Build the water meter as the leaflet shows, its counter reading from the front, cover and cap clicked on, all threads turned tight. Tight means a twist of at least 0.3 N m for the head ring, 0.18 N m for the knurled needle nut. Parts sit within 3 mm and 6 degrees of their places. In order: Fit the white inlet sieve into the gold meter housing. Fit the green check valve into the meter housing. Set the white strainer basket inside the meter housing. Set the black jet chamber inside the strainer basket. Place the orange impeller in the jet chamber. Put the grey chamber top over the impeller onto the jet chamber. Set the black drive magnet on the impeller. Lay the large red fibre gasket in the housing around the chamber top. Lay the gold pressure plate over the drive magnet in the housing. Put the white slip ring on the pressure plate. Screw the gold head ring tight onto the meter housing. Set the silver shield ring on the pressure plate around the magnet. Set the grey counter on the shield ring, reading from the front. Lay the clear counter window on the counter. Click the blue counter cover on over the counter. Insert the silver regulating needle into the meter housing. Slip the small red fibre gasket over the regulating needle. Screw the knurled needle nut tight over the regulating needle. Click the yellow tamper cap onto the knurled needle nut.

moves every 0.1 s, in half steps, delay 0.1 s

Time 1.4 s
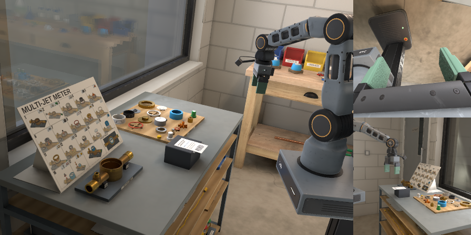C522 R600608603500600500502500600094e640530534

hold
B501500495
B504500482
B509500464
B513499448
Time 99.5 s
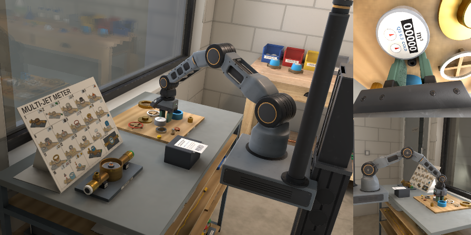C522 R505672644500600500411500546026e553574594

hold
hold
hold
hold
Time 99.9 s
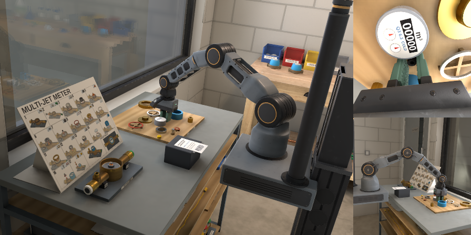C522 R505672644500600500411500546015e553574594

hold
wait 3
R500484500
R499462497
R494438483500502500500
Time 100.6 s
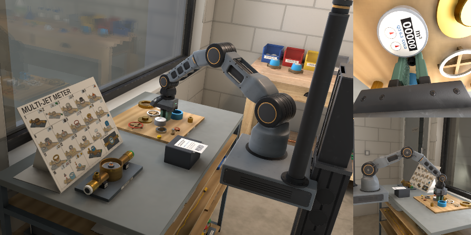C522 R504669644500600500411500546015e554571593

R486428460500506500500
R478448427501512498500
R470476404501518498500
R467494393498520499500
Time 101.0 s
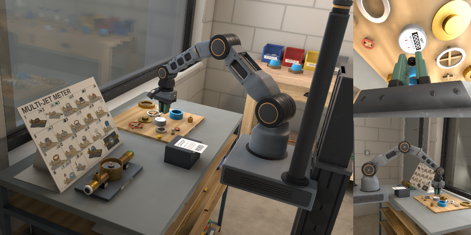C522 R500658630501600501415500553015e554561584

R467498390497520501500
R467498390500520500500
R466498392500520500500
R467498393500518500500
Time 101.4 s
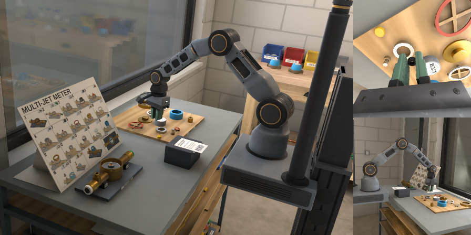C522 R493657607501600501424500565015e552556573

R467498393499518502500
R467496390499520502500
R467496390498520499500
R466498392498520499500
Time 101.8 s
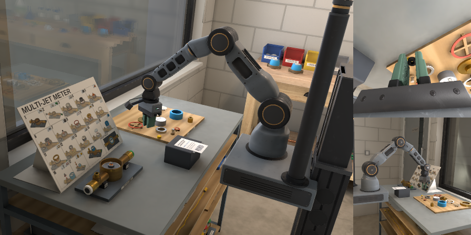C522 R485657584500600501434500575015e549554562

R467498393500518500500
R467498393500518500500
R466496392499520502500
R466498392497520501500
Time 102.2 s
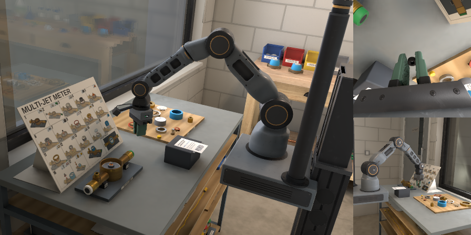C522 R478656561500600501446499584015e545555551

R467496393498520499500
R468498391500520500500
R467498390500518500500
R466496392499518502500
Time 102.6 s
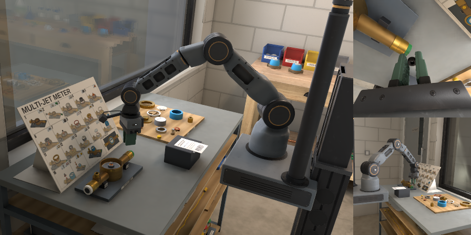C522 R471656537501600501458500591015e542559540

R467496393499520502500
R468498396500520500500
R470498401498518499500
R478504427498514499500
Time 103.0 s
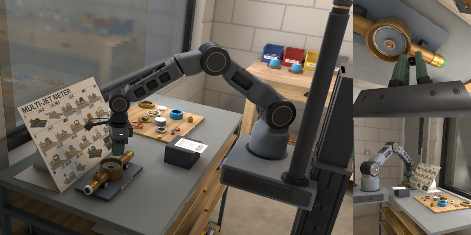C522 R464655515501600501472499596015e538566530

R486508457499510502500
R494508483
hold
hold
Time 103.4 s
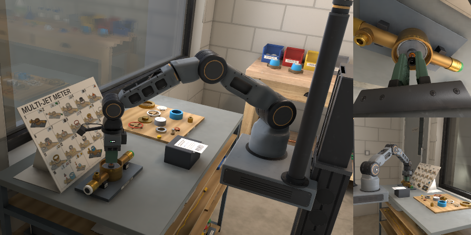C522 R462657509500600500476500597015e537569527

hold
hold
R500502500500500496500
R500504500501500494500
R499508502
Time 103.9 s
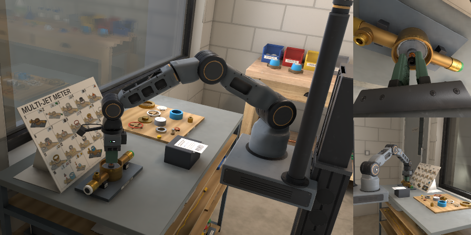C522 R462657509502600501476500597015e536571527

R500510500501500498500
R500512500
R500512500
R500510500
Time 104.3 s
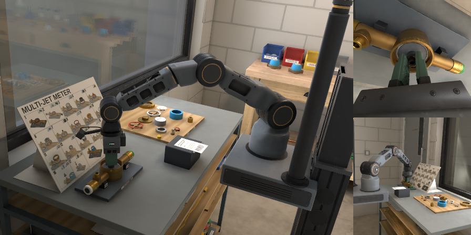C522 R462660509503600501476500597015e535572527

hold
R500502500
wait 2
R500502500500500500510
R500502500501500498506
hold
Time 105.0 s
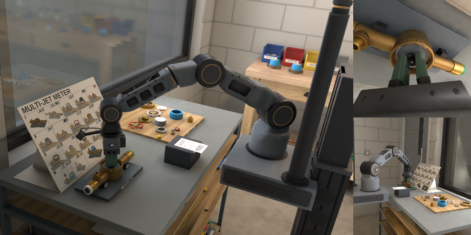C522 R462660509503600501476500597015e535573527

hold
hold
hold
R500494500
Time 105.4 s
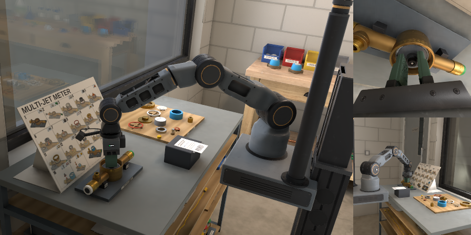C522 R462660509504600502476499597021e535573526

R501480503
R502472517
R504480553499500502500
R507496587499500502493
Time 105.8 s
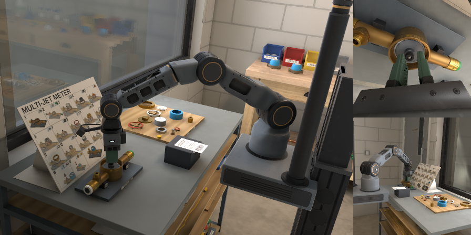C522 R462656516503600501476500597021e536570529

R508506606
R508510609
R510512610
R509512612
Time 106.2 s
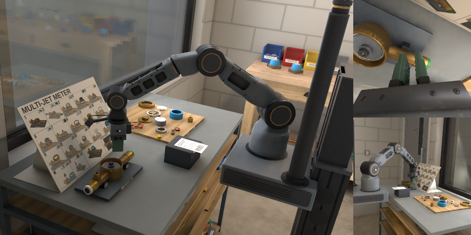C522 R464658540503600501476500597014e537566540

R509514612499502502500
R508514609
R508512609
R510512610502500501500
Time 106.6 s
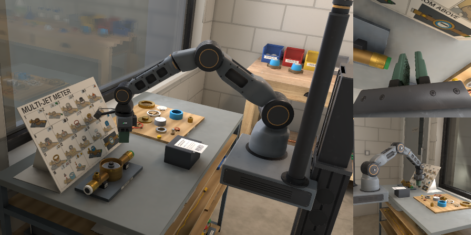C522 R466661563502600500477500597014e537566551

R510512610
R510512610
R507512611
R508512609499500502500
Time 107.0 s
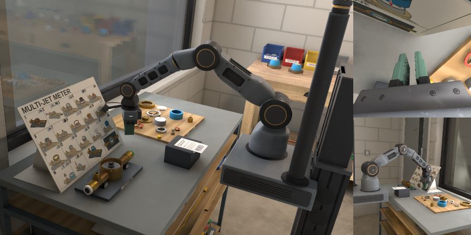C522 R468663584502600500477500597014e537569563

R508512609
R508512609
R508512606502502501500
R508512597
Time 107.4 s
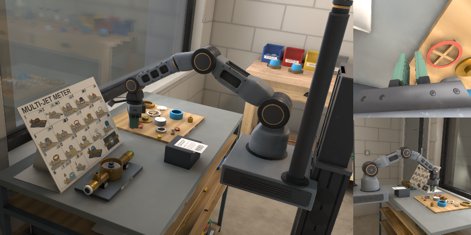C522 R471666610501600500478500597014e538576574

R507508571
R503504543
R501502519
hold
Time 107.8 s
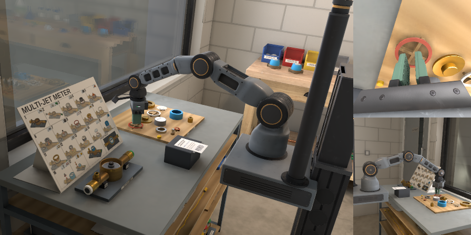C522 R471667618501600500478500597014e538582580

hold
hold
hold
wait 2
R499500497
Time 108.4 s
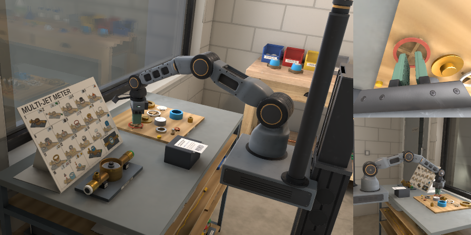C522 R471667618501600500478500597014e538582580

hold
hold
hold
R497504501
R496510500
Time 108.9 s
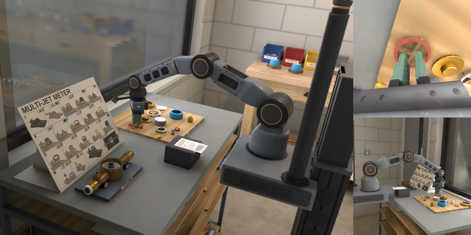C522 R471667618501600500478500597014e538582580

R496514500
R497512501
hold
hold
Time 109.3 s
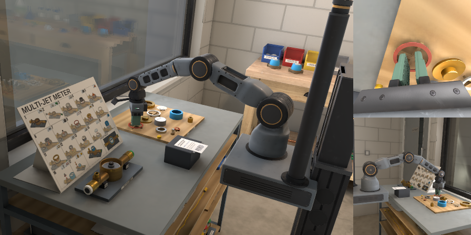C522 R471670618501600500478500597014e538584580

hold
R500502500
R500506500
R500508500
hold
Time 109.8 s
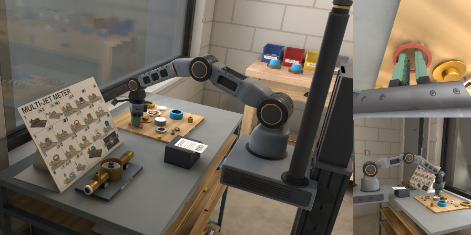C522 R471671618501600500478500597014e537585580

hold
R500500500
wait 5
R500500500500500500514
hold
hold
hold
hold
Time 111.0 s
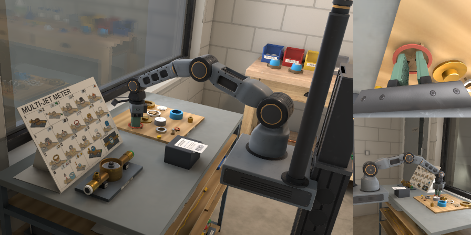C522 R471671618501600500478500597025e537585580

hold
hold
hold
R501492491
R499482474
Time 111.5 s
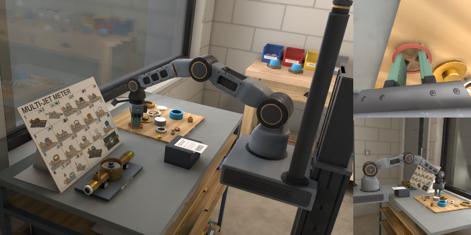C522 R471670616501600500478500597026e538584579

R497480442
R493484413
R491484395
R492484391
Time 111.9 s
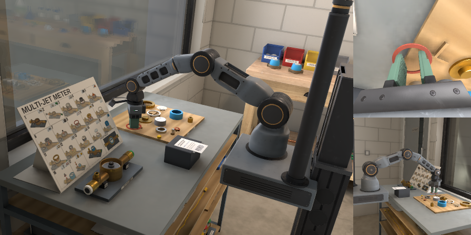C522 R469666601501600501478500597026e537575571

R493484392
R492484391499498502500
R493484389
R493486389
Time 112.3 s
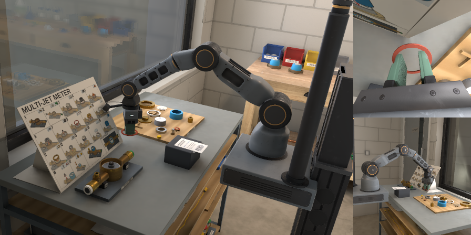C522 R467663577500600501477499597026e538568559

R493486392
R493484392
R492484391
R492486391
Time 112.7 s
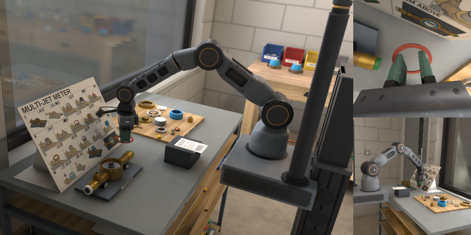C522 R465660554500600501477499597026e538564548

R492486391
R492484391
R492484391498498499500
R493486392
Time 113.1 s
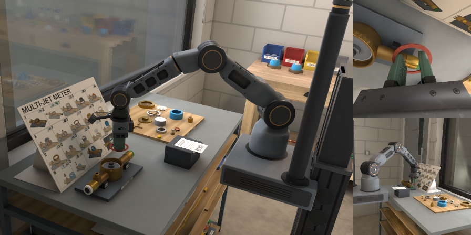C522 R464657531500600500476500597026e538565537

R492486394
R492488403500500500500
R494502431
R496514463
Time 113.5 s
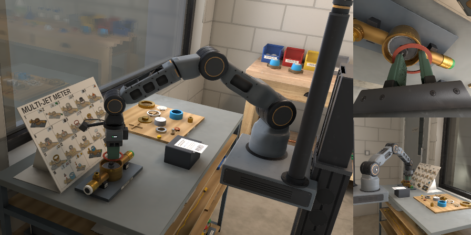C522 R462655511500600501476499597026e537568528

R500514488
R500504496
hold
hold
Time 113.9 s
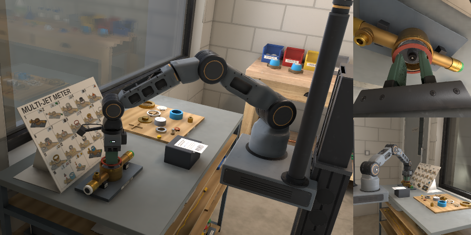C522 R462657509500600500476500597026e536570527

R501502503
R501506503
R500508500
R500512500
R500512500
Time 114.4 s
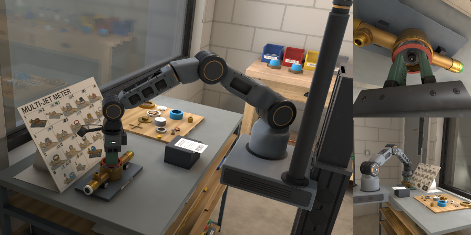C522 R462658509500600500476500597026e536570527

R500512500
R500510500
R500510500
R500510500
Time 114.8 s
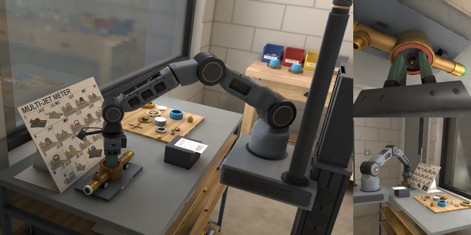C522 R462660509500600500476500597026e535572527

R500512500
R500510500
hold
hold
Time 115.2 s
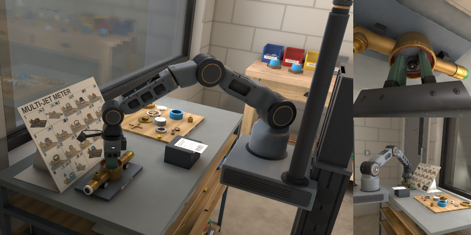C522 R462662509500600500476500597026e535572527

R499504502500500500497
hold
hold
hold
R500500500
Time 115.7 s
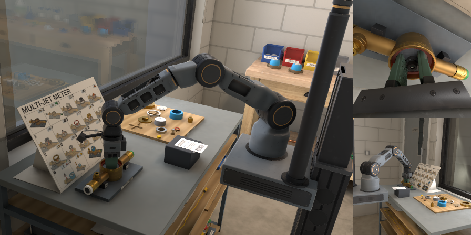C522 R462663509500600500476500597023e535573527

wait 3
R500484500
R501466505
R505454531
R509454561500500500518
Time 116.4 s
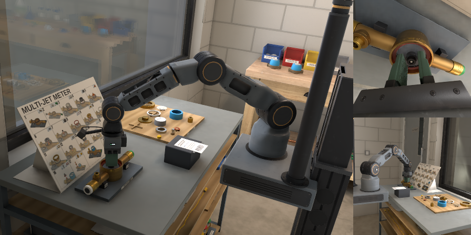C522 R462657512500600500476500597023e537569528

R513474589500502500500
R516498604
R517510610
R516512611
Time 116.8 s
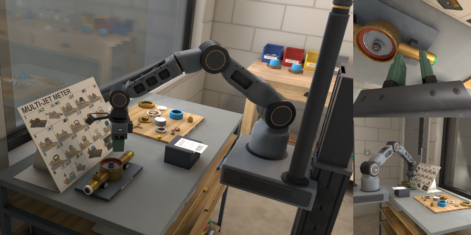C522 R465654532500600500477500597037e539562538

R516510611500502500500
R516512611
R516512611
R517510610
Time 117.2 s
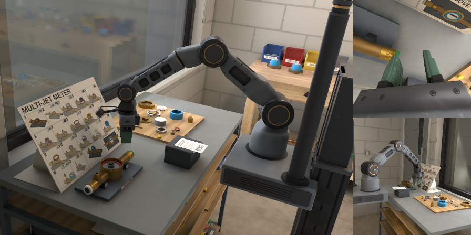C522 R469657556500600500478500597041e540561549

R519510611500502500500
R516510611
R516512611503502499500
R516512611503502499500
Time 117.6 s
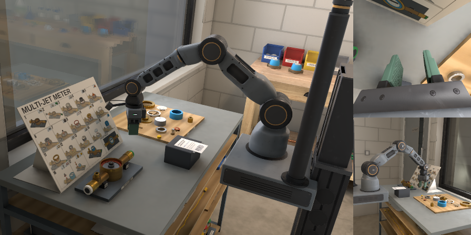C522 R473660583501600500479500598041e541562560

R517512610
R517510610500502500500
R517512610
R514510610
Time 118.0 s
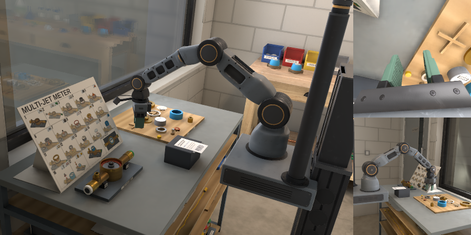C522 R477662606501600500480500598041e542567572

R516510611502502501500
R517512610
R516512607
R515510601500502500500
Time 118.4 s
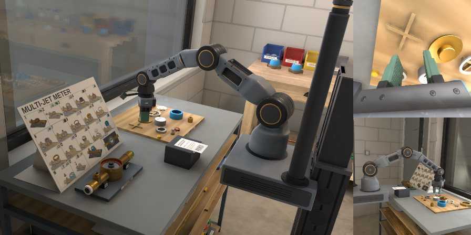C522 R481664627500600500481500598041e543576584

R512508579
R508504551
R502502524
hold
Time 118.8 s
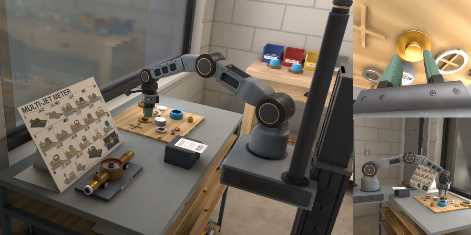C522 R483665639500600500481500598041e544584590

hold
hold
hold
R490508497
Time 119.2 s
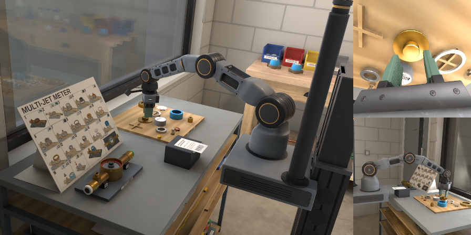C522 R482665639500600500481500598041e544584590

R482516494
R486524496
R493522500
R497514501
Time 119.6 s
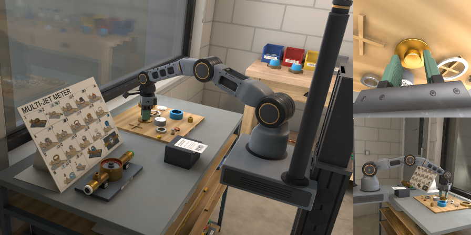C522 R480669638500600500481500598041e543589590

hold
R500500500
R502500501500500500486
hold
R500500500
hold
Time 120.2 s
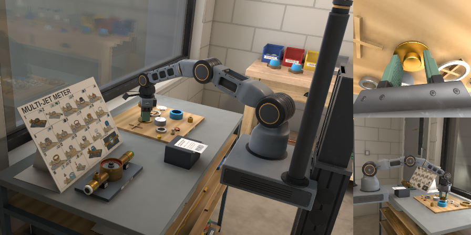C522 R480670638500600500481500598041e542589590

hold
hold
hold
hold
R499484497
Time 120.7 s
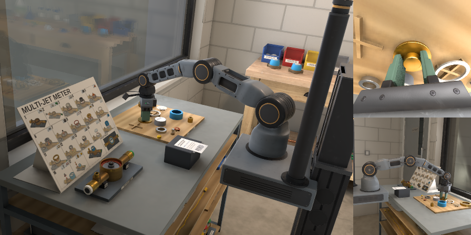C522 R480670638501600500482500598031e542589590

R499468490
R494464455
R489472420500498500500
R486480397
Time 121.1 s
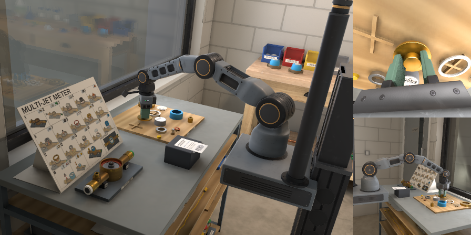C522 R478664629500600500481500598031e542580585

R486484392
R487488391
R487488391500498500500
R486486390
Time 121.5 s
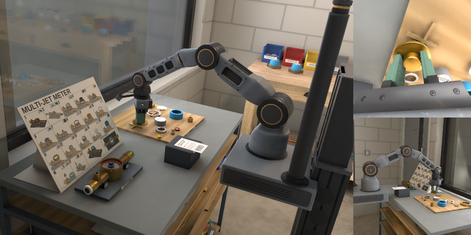C522 R475662606500600501480500598031e542569573

R485486391
R486486392
R487486391498498499500
R487486391
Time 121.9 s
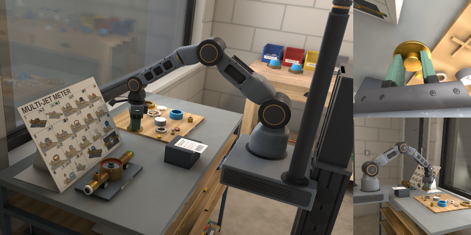C522 R472659583500600500479500598031e541563562

R486488392500498500500
R486488392
R485486391
R485486391498498499500
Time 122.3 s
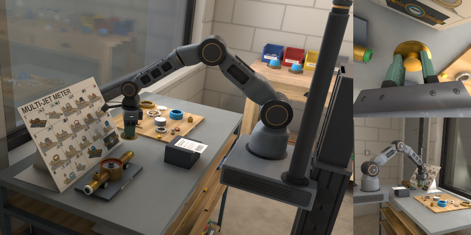C522 R469657560500600501478499598031e540561551

R486486392
R487486391
R487486391499498502500
R485488391
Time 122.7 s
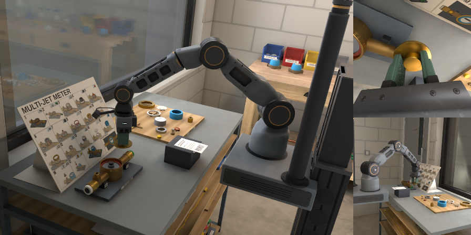C522 R466654536500600500477500597031e540562540

R486488392500498500500
R487488395
R487488402
R491502432
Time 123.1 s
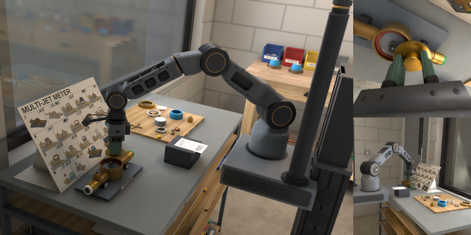C522 R463652514500600501476499597031e538566529

R493514464
R498514487
hold
hold
